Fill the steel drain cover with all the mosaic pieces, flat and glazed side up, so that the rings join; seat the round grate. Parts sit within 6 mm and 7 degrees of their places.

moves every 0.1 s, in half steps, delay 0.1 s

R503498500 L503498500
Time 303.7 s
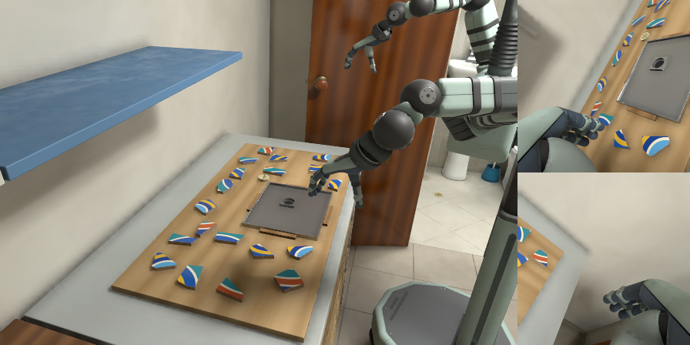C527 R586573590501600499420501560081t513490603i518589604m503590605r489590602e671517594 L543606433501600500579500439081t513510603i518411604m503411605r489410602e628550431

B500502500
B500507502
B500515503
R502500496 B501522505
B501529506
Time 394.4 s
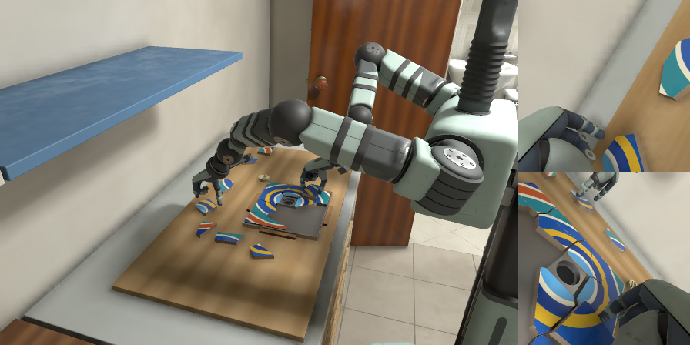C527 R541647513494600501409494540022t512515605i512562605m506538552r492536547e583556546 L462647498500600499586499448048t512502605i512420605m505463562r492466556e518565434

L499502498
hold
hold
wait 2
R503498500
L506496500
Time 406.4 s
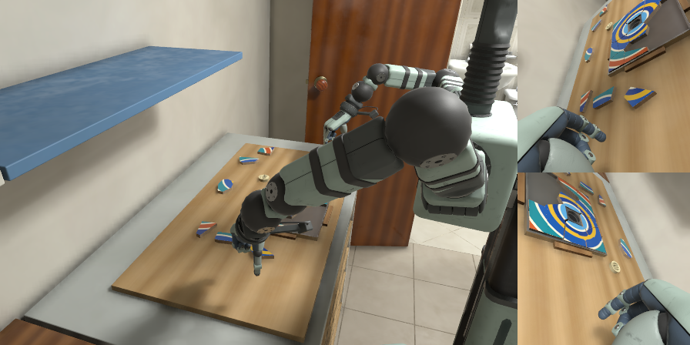C527 R559633558500600499408500461030t512510605i513568606m505537562r492534555e646580571 L498631405500600499539499408042t512498605i512424605m505464562r492466555e553539353

L500500497 B499519564
B499518562
B500516555
B500512543
B500508528
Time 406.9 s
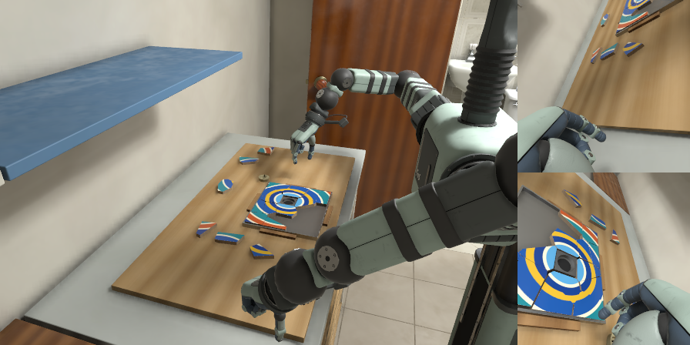C527 R531632530500600500419500441030t512510605i513568606m505537562r492534555e615580564 L507632367500600500559499420042t512498605i512424605m505464562r492466555e571539330

hold
hold
hold
hold
hold
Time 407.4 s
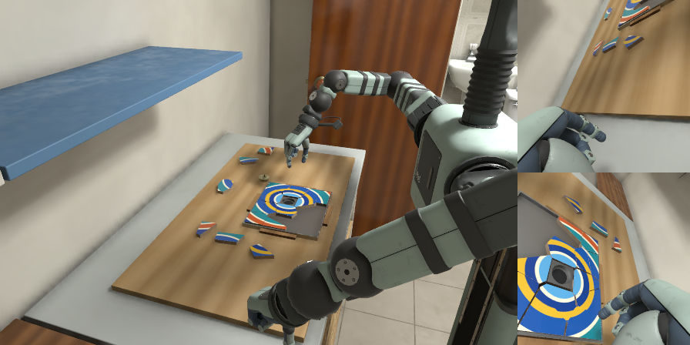C527 R531632530500600499420500440030t512510605i513568606m505537562r492534555e613580563 L507631367500600499560499420042t512498605i512424605m505464562r492466555e573539329

hold
R495502507500502500500t500496500i500504500 L501502507500506500500t500498500i500504500
R486506520500504500500t500493500i500507500 L499504524500514500500t500496500i500505500
R471512540500508500500t500490500i500510500 L499506545500528500500i500505500
R456518556500514500500t500489500i500511500 L496510564500540500500t500496500
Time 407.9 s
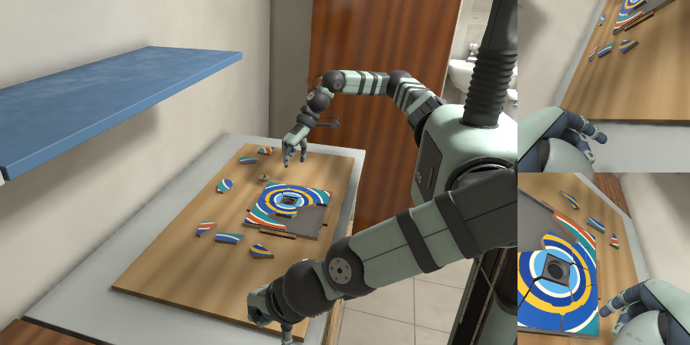C527 R527634534501600499418500443039t512504605i513575606m505537562r492534555e610579563 L507632372500600499550499413037t512495605i512428605m505464562r492466555e569540331

R443522572500518500500t500489499i500511499 L493516582500552500500t500497500
R434526582501520502500t500492499 L494518595501560502500t500499500i500503500
R427522590501520502500 L494520605501566502500t501494500i501508500m500500499r500500499
R428520592500520500500 L494520605500566500500t500499500i501500500m500499500r500500501
R429520589501522502500i500501500 L495520606500568500500i500498500m500500501r500500501
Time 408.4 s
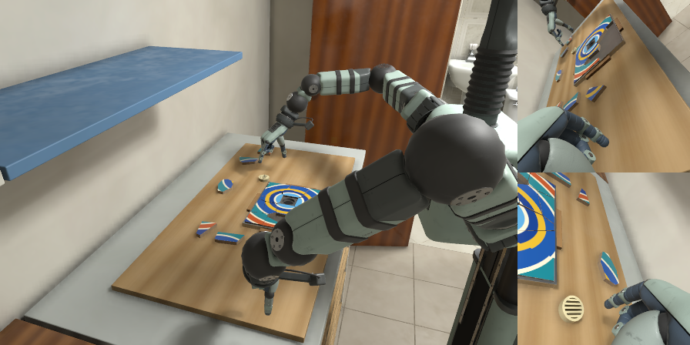C527 R506641560501600499408500461056t512493604i513586605m505537562r492534555e594573560 L504638401500600498488498401030t513490605i513433605m505463562r492466555e546542348

R430520585501522502500 L495518606503568500500m500500501r500500501
R440520574501518502500 L494512605503566500500
R452522561503514500500 L493506603500566500500
R468518543501510502500 L494508602500566500500
R481512524501508502500 L496512598501562502500
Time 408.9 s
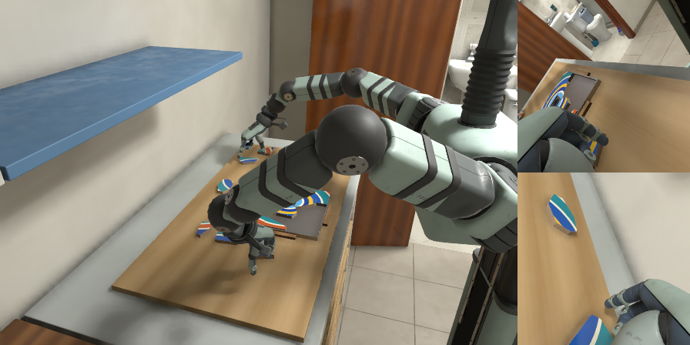C527 R493647577501600499404501473056t512493604i512586605m505537562r492534555e574577553 L502642428500600499435499424032t512492605i512430605m505463563r492466556e530550378

R493504511 L497518586501554502500
L497522568501544502500
R503496495 L499520545500532500500
L501514526500520500500
L501508510
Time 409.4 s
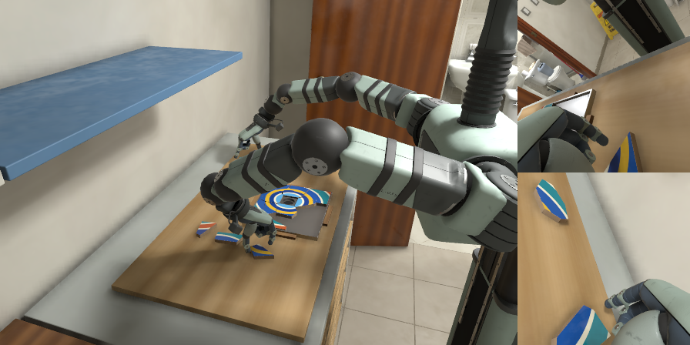C527 R492649578501600500403501475056t512493604i512586605m505537562r492534555e572578552 L501647445500600499411499454032t512492605i512430605m505463563r492466556e527563398

hold
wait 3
R503498497
R504498499
hold
hold
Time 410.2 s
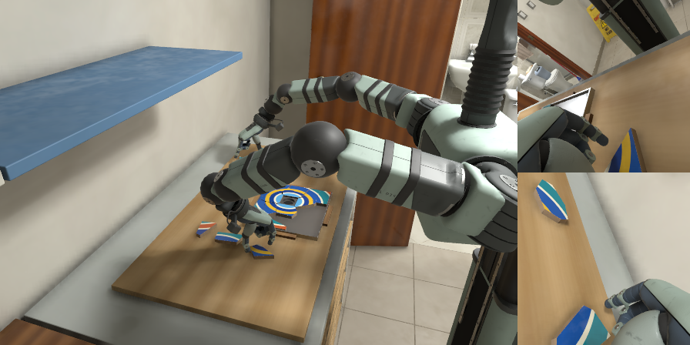C527 R492648578501600500403500475056t512493604i512586605m505537562r492534555e573578552 L501647446500600499411499454032t512492605i512430605m505463563r492466556e527563398

hold
R505508496
R505518496t500503500i500498500
R503518497t500507501i500495501
R502510496t500510500i500492500
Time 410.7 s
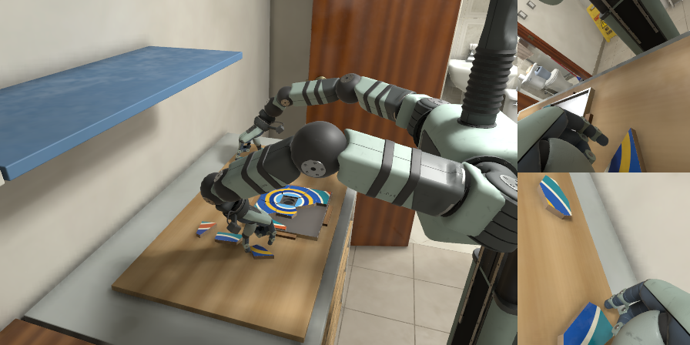C527 R492652578501600500403501475052t512496604i513584605m505537562r492534555e572580552 L501647446500600499411499454032t512492605i512430605m505463563r492466556e527563398

Rt500505500i500494500
Rt500504500i500496500
R503498497
Rt500509501i500492501m500500498r500500499
Rt501514500i501486501m500500497r500500497
Rt501515500i501485501
Rt501515500i501485501m500500497
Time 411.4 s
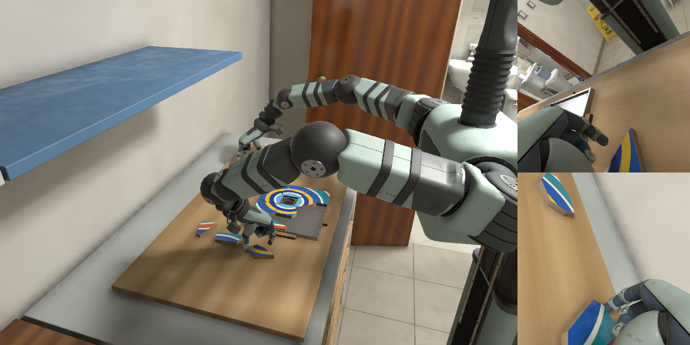C527 R492653578501600500403500475043t513502605i513578605m506537560r492534553e572581552 L501647446500600499411499454032t512492605i512430605m505463563r492466556e527563398

Rm500500497r500500498
R505494496t500515500r500500498
R503488495500498500500m500500497r500500498
R504478489500494500500
R507468481500488500500i501485500m500500498r500500498
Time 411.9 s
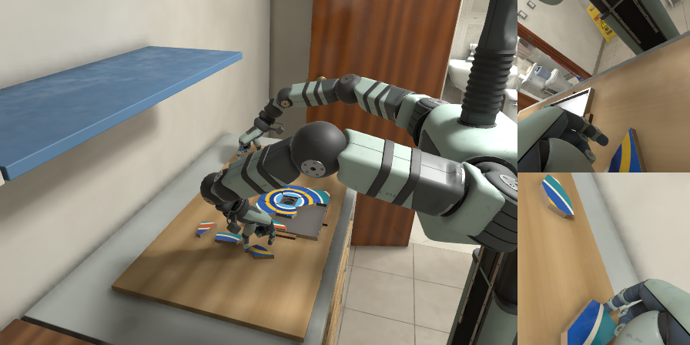C527 R492650577501600499404500473042t512502605i513577606m506537556r492534550e573579552 L501647446500600499411499454032t512492605i512430605m505463563r492466556e527563398

R513464463502476499500t501515500m500500498
R517462446502462499500
R520466434500452497500m500501498r500501498
R524472422500444497500
R524482417502440499500e487482488
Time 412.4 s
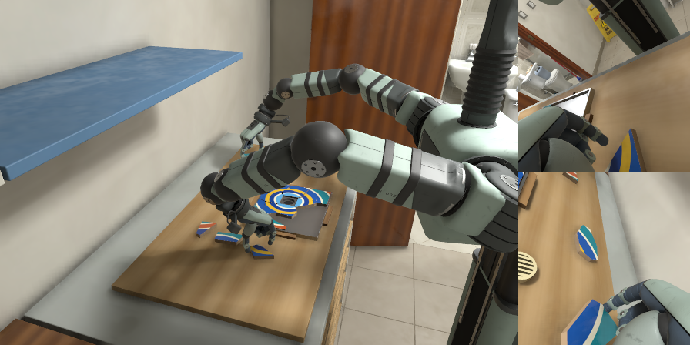C527 R496642563502600501421502439043t512502605i513577606m506538553r492535548e574570552 L501647446500600499411499454032t512492605i512430605m505463563r492466556e527563398

R524492414503440497500
R524496414503440497500r499501500
R526498413503438497500
R526498413503438497500
R524498414502438499500
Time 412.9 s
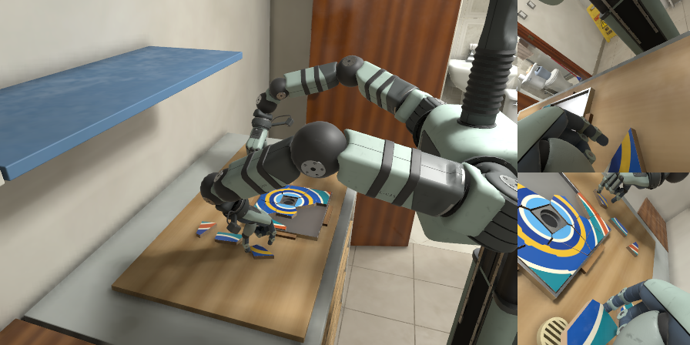C527 R503641537502600505475505403043t512502605i513577606m506538553r491536547e569564546 L501647446500600499411499454032t512492605i512430605m505463563r492466556e527563398

R524498414502438499500
R524498414503440497500
R524498414504440499500
R524498414503438500500
R526498416503438500500
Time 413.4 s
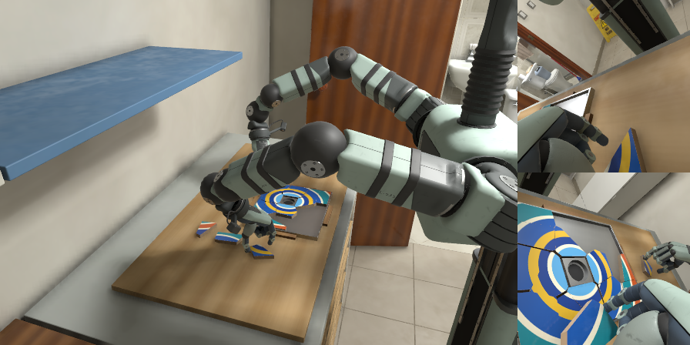C527 R508641516499600508528508404043t512502605i513577606m506538553r491536547e560555534 L501647446500600499411499454032t512492605i512430605m505463563r492466556e527563398

R526498416503440500500
R526498416501440502500
R526498416501440502500
R524500417503440500500e471472407
R524504420503442500500e476472397
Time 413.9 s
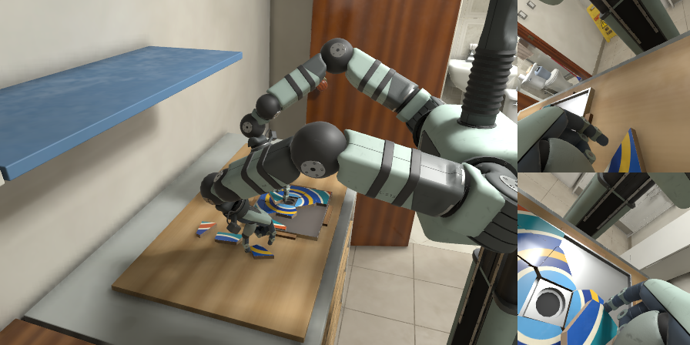C527 R515642491493599507580510441043t512502605i513577606m506538553r491536547e552547514 L501647446500600499411499454032t512492605i512430605m505463563r492466556e527563398

R522510429501450502500e481486409
R518520443501460502500e484500425
R513520463500472503500
R509516477498482501500
R505508490
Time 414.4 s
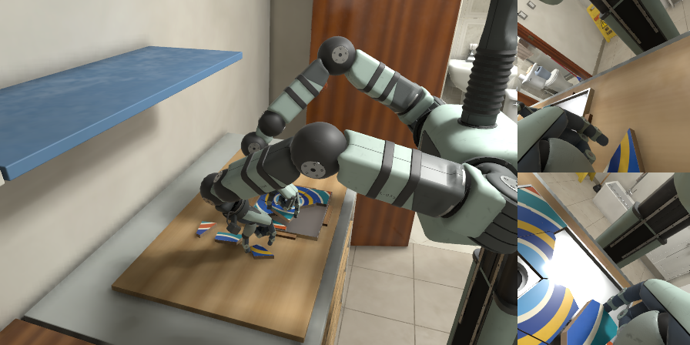C527 R518646479490599505594511467043t512502605i513577606m506538553r491536547e549545496 L501647446500600499411499454032t512492605i512430605m505463563r492466556e527563398

R503502497500498500500
hold
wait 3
R501498502
R500498503t502515500i500486500
hold
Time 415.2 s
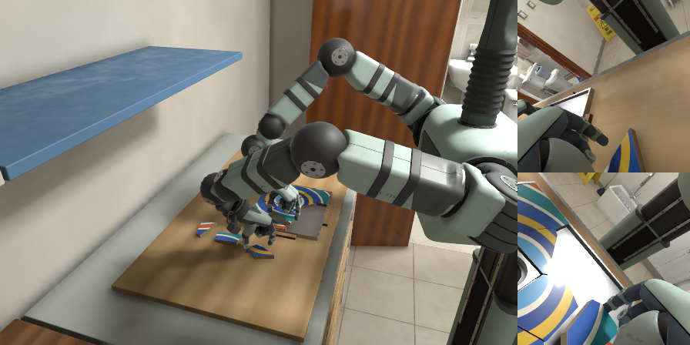C527 R518646479490599505594511467043t513502605i513577606m506538553r491536547e548545495 L501647446500600499411499454032t512492605i512430605m505463563r492466556e527563398

hold
hold
R502502499500498500500
R502506499501496502500
R502510499
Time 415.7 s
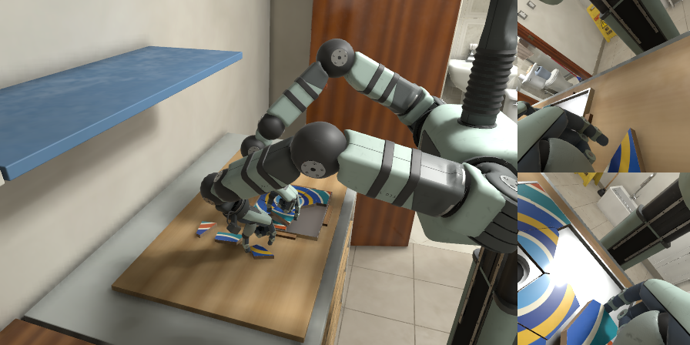C527 R518647479490599505594511469043t514502605i512577605m506538553r491536547e548546495 L501647446500600499411499454032t512492605i512430605m505463563r492466556e527563398

R502514499
R502510499
R502506499t499515500 L503500500
R498502501e495508491 L503510500
R494500505t500512500i501489500e495508491 L503518500500502500500t500498500i500502500
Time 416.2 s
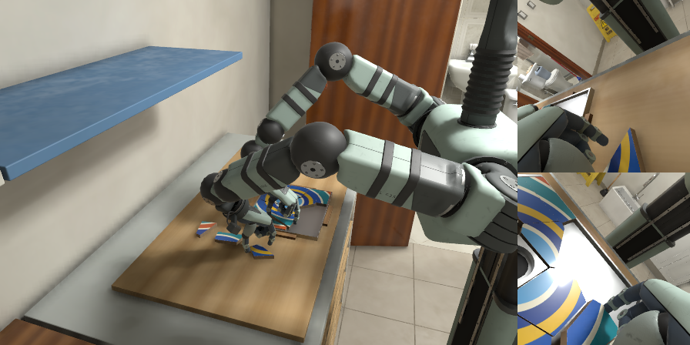C527 R517650479490599505594512469043t513502605i512577605m506538553r491536547e547548493 L501648446500600499411499454032t512492605i512430605m505463563r492466556e527564399

R494498505t500504500i500496500e496508495 L504518499t500495500i500505500
R497500503t501500500i500500501 L503512500t500491500i500509500
R500498503t501499500i500501500 L503504500t500489500i500510500
Rt501499500 Lt500497500i500503500m500500499r500500499
Rt500499500i500501500 Lt501493499i501507499m500500498r500500498
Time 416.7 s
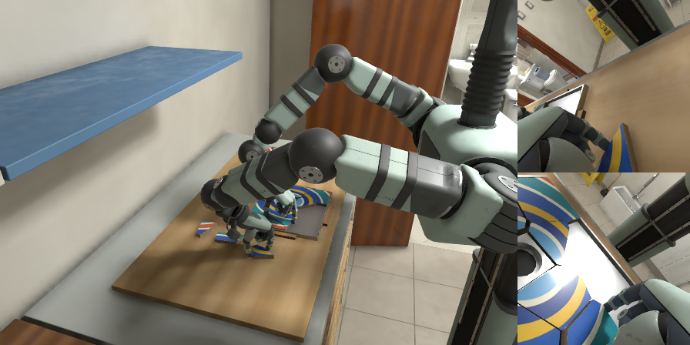C527 R516650480489599505594512469046t514500604i512579605m506538553r491536547e547548493 L501651446500600499411499455020t512484605i512438606m505464563r492466556e526566399

Rt500497500i500503500 Lt501489497i502512497m500500497r500500497
Rm500499504r500499503 Lt501487497i502514497
R502498499t499497500m500500505r501498505 Lt501486497i502515497m500500497r500500498
R502492499m500500505r501498505 Lr500500498
R503488500m500500505r500499505 Lm500500497r500500498
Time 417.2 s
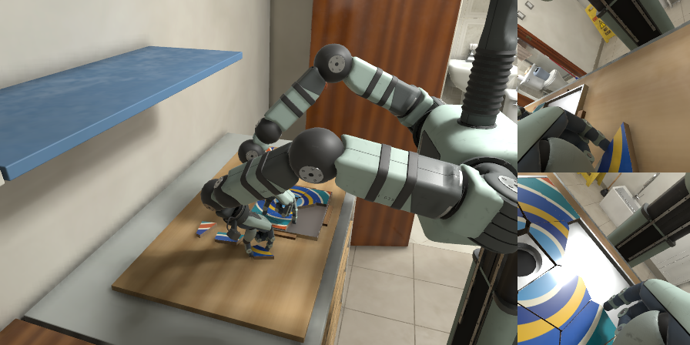C527 R516649480489599505594512469051t513496604i512582605m506537558r492534552e547548493 L501651446500600499411499455019t513483604i513440605m505463558r492466552e526566399

R504484499m500499504 L503494497r500500498
R503482500m500499504 L503490500
R501476507500506500500r500500501 L508480506500496500500t501485497m500500497r500500498
R501470517499514498500t500502500i500498500 L513470515502488499500
R501472536499526498500t500505500i500495500 L523464527503478497500
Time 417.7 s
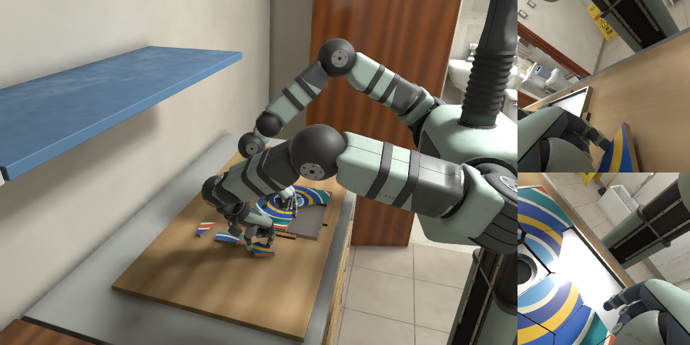C527 R516643483490599506592511462049t513497604i512581605m506536562r491533555e549544496 L503647448501600500414500449019t513483604i514440606m505463554r492466549e527563398

R499478551500538500500t500505501i500495501 L532464541503468495500i501514496m500499498r500499498
R497488565499550498500t500501500i500499500 L542468556504458492500
R495496575499558498500t500501500i500499500 L549472564506450492500
R493500582499562498500t500506500i500494500m500500499 L552482568506446492500e501488473
R494500583497562500500t500499500i500501500m500501500 L555492568508446494500t502486497r500499499
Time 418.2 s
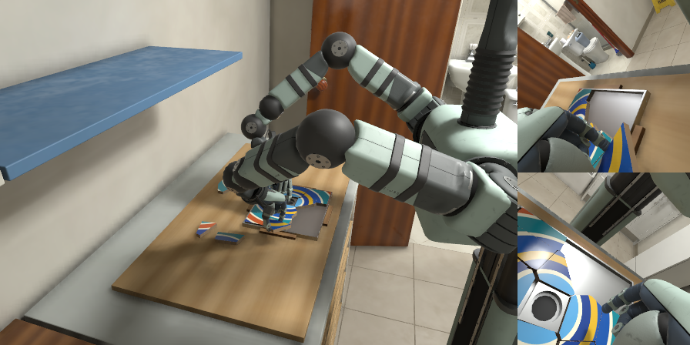C527 R514641500495600508565509425042t513502605i512576606m506536562r491533555e555545517 L514640463506600505440508420019t513483604i513440605m505462553r492465548e528556392

R497498584497562500500t500501500i500499500 L557498567509446495500
R497498584497564500500t500498500i500502500m500500501 L555498568510446494500
R494498583498564501500 L554502567510446494500
R493498582498562501500 L551510564510448497500
R493498582498564501500 L544516555509454498500
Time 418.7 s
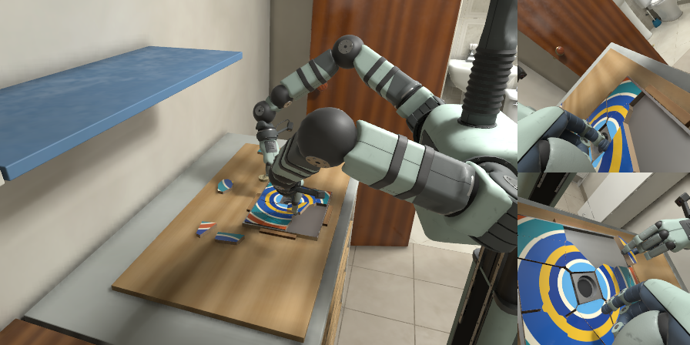C527 R513641524500600507510507401043t513501605i512577606m506537563r491533555e567550538 L529641482505598517487517402019t513483604i513440605m505462553r492464547e528556394

R496498582497564500500 L536522543507462499500
R496496582497562500500 L526520531506474500500
R495496580498562501500e543528542 L517514517504484502500
R495496580500564503500e542526538 L508506506
R495498580500564503500e537526531
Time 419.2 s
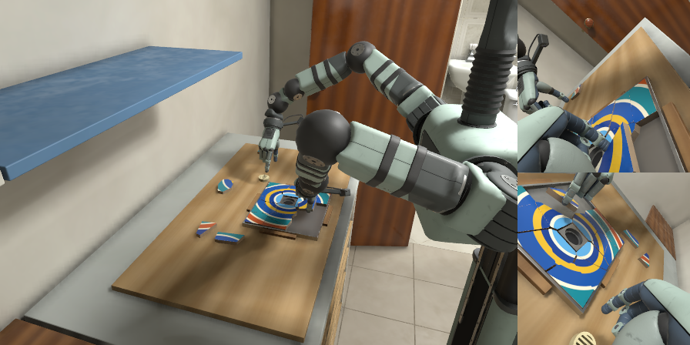C527 R511641550503600503445505417043t513501605i512577606m506537563r491533555e580557550 L535646491501598521509521403019t513483604i513440605m505462553r492464547e529560401

R495498580498562501500e532526525
R496498582498562501500e528524521
R496496582500564503500e525522518
R495496580500564503500
R495496580500562503500
